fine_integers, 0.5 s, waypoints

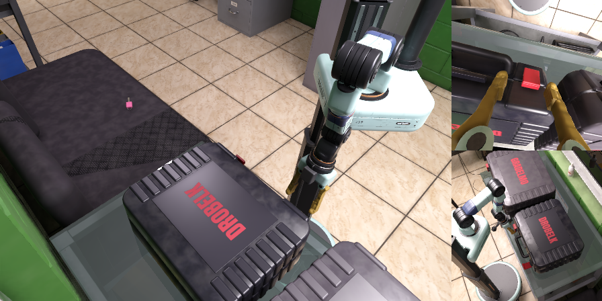R 239 -133 144, 17 -18 -97, 74 68 0, 66. Camera 774 -345 908, -68 0 -74, -3 100 2
23885,-13310,14440,11713,26638,-1484,6552

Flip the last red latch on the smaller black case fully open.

26195,-14004,11088,11816,27102,-1114,6551
